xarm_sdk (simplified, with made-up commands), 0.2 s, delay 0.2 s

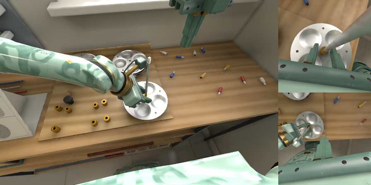R 416 -170 273, 0 0 -100, 17 -99 0, 0. L 400 -76 66, 11 -60 -79, -98 -17 0, 34. Base. Camera 180 -12 437, 54 -9 -84, -17 -99 0
right.set_servo_cartesian([416.1, -170.5, 273.0, -179.8, -0.1, 9.9])
right.set_gripper_position(0)
left.set_servo_cartesian([399.9, -76.2, 66.0, -179.9, -37.6, -80.1])
left.set_gripper_position(261)
base.move(0.0, 0.0, 0.0)

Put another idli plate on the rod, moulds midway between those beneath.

right.set_servo_cartesian([460.0, -168.2, 262.3, -179.8, 0.0, 8.1])
right.set_gripper_position(1)
left.set_servo_cartesian([400.1, -47.2, 83.2, -179.7, -37.2, -80.2])
left.set_gripper_position(379)
